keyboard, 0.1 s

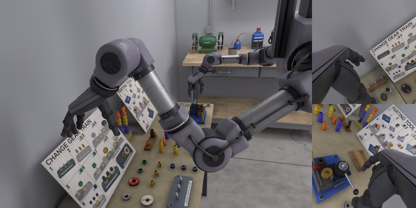R 199 625 1350, 1 100 0, -96 1 -29, 42, tips 15 9 124, 24 88 126, 5 44 74, -11 40 66, -27 38 60. L -186 323 515, 0 100 0, 96 0 -28, 96, tips 15 12 123, 26 -105 124, 5 -106 125, -16 -106 122, -40 -102 103. Base. Camera 759, -4 45 89, 100 8 0

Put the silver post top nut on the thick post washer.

R> d4 f13 w13 e4 x14 thumb 0 4 0 index 0 -4 0
